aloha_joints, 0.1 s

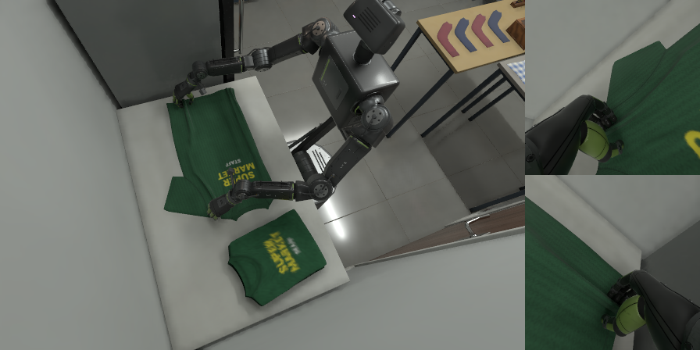R joints 42 23 -12 49 30 -53 -9, 649 -368 16, 1 0 -100, 100 0 1, 32, tips 15 23 124, 21 69 126, 4 69 125, -12 68 122, -28 74 110. L joints 51 24 -54 57 33 -50 31, 657 219 16, 1 0 -100, -100 0 -1, 34, tips 15 -22 124, 21 -71 126, 4 -70 125, -12 -66 122, -28 -73 110. Torso joints 475. Base. Camera 697 572 1261, -21 -33 -92, -93 36 8
[0.886, 0.425, -0.944, 1.000, 0.575, -0.878, 0.548, 0.35, 0.015, -0.022, 0.124, 0.021, -0.071, 0.126, 0.004, -0.070, 0.125, -0.012, -0.066, 0.122, -0.028, -0.073, 0.110, 0.737, 0.406, -0.206, 0.853, 0.530, -0.927, -0.149, 0.33, 0.015, 0.023, 0.124, 0.021, 0.069, 0.126, 0.004, 0.069, 0.125, -0.012, 0.068, 0.122, -0.028, 0.074, 0.110, 0.475, 0.000, 0.000, 0.000]

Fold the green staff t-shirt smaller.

[0.874, 0.432, -0.944, 1.016, 0.570, -0.886, 0.556, 0.27, 0.015, -0.024, 0.124, 0.021, -0.065, 0.126, 0.004, -0.065, 0.125, -0.012, -0.060, 0.122, -0.027, -0.068, 0.110, 0.722, 0.409, -0.206, 0.869, 0.528, -0.936, -0.142, 0.23, 0.015, 0.027, 0.124, 0.021, 0.062, 0.125, 0.004, 0.064, 0.125, -0.012, 0.063, 0.122, -0.028, 0.070, 0.110, 0.475, 0.000, 0.000, 0.000]
